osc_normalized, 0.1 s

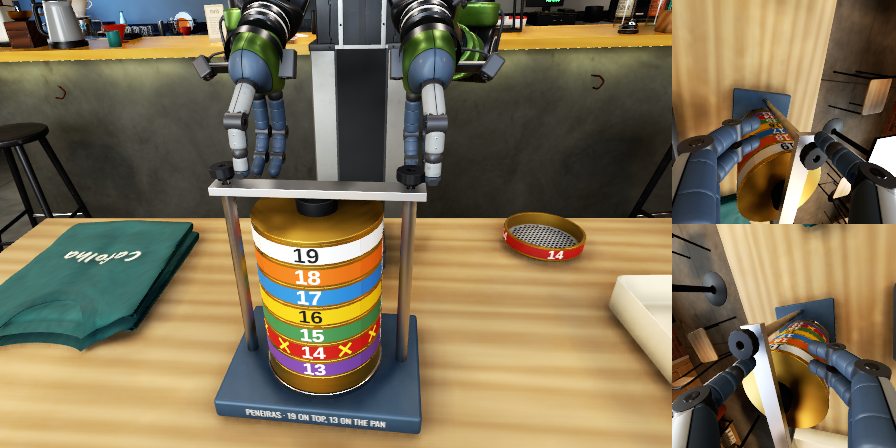R 540 -84 296, 36 -3 -93, -93 8 -36, 57, tips 0 -40 146, 12 34 147, -12 34 147. L 542 120 294, 36 3 -93, 93 8 36, 59, tips 0 42 146, 12 -34 147, -12 -34 147. Base. Camera 1022 79 485, -87 -12 -48, -12 99 -3

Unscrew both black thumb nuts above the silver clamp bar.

[-0.018, -0.043, -0.001, 0.000, 0.000, 0.000, 0.17, 0.000, 0.006, -0.006, 0.000, 0.000, 0.000, 0.000, 0.000, 0.000, -0.015, -0.042, 0.000, 0.000, 0.000, 0.000, 0.18, 0.000, -0.009, -0.006, 0.000, 0.000, 0.000, 0.000, 0.000, 0.000, -0.003, 0.000, 0.001]
